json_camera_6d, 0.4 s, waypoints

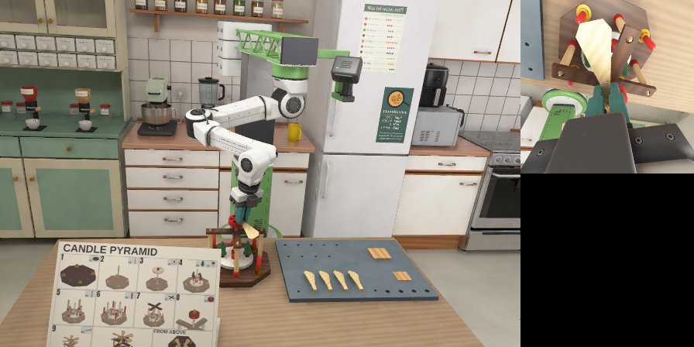R -62 151 1340, -19 84 51, -82 16 -56, 11. Base. Camera 834, 6 -93 -36
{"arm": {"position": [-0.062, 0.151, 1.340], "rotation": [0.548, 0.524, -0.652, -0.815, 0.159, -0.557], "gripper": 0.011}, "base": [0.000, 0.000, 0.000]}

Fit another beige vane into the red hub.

{"arm": {"position": [-0.064, 0.160, 1.346], "rotation": [0.549, 0.519, -0.655, -0.815, 0.161, -0.556], "gripper": 0.000}, "base": [0.000, 0.000, 0.000]}
